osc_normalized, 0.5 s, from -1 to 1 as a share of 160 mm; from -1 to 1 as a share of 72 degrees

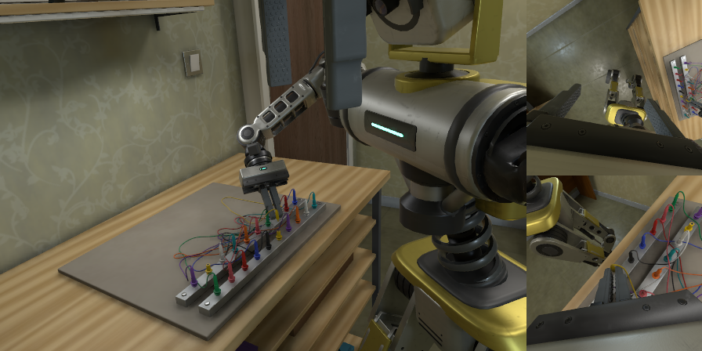R 174 -353 893, -1 74 -67, 100 -3 -4, 6. L 295 173 1268, 0 0 -100, 0 -100 0, 110. Base. Camera 411 460 1312, -24 -90 -36, -95 29 -10

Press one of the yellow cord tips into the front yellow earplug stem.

[0.009, 0.017, -0.095, 0.004, -0.026, 0.015, 1.00, 0.000, 0.000, 0.000, 0.000, 0.000, 0.000, -1.00, 0.000, 0.000, 0.000]
